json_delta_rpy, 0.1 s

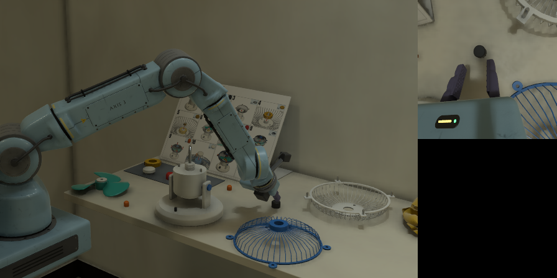R 686 -311 48, 70 2 -72, 2 -100 0, 40. Camera -748 -1129 735, 77 56 -30, 60 -80 2

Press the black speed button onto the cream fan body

{"arm": {"position": {"x": 0.0, "y": -0.1, "z": -0.6}}}
